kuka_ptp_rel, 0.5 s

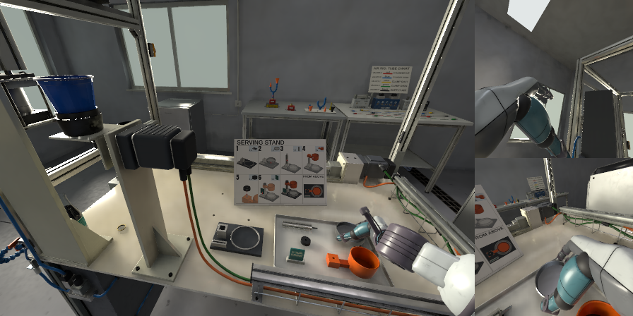R joints 73 58 -60 109 20 -62 122, 807 -299 38, 47 42 -78, 64 -77 -2, 60, tips 21 4 153, 22 113 155, 9 55 80. L joints 139 119 -40 135 -125 72 -98, 294 619 769, 93 27 -25, 0 -68 -73, 119, tips 21 14 152, 30 -130 154, 6 -130 154. Torso joints 427. Base. Head 10 27. Camera 230 16 600, 88 15 -45, 17 -98 0

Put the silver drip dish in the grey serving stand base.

R: PTP_REL {A1 4.89, A2 -3.93, A3 -0.60, A4 6.10, A5 1.93, A6 -10.28, A7 -0.81}
R: GRIP(44.9)
R: SET_middle({middle_x 0.1, middle_y 0.8, middle_z -1.7})
L: PTP_REL {A1 -0.07, A2 -0.11, A3 0.10, A4 -0.02, A5 -0.04, A6 0.09, A7 0.02}
